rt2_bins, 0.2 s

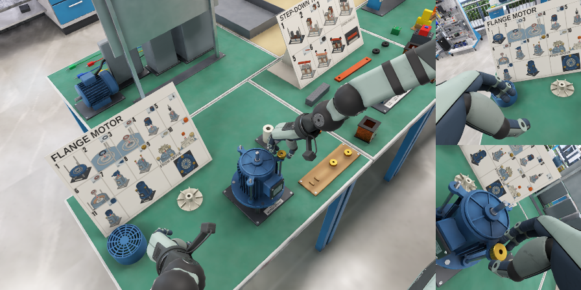R 531 -140 190, 0 -1 -100, 96 28 0, 27, tips 13 19 105, 20 58 105, 4 58 105, -8 35 47. L 503 225 229, 22 -46 -86, -90 -43 0, 38, tips 13 -14 104, 20 -65 106, 5 -65 106, -8 -34 56. Base. Camera 179 297 902, 53 -35 -77, -64 -76 -10

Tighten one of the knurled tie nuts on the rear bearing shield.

0 128 128 128 128 127 212 169 128 128 128 128 129 128 129 128 128 128 128 131 128 128 128 128 128 128 134 128 128 128 128 128 128 128 128 128 128 128 128 128 128 128
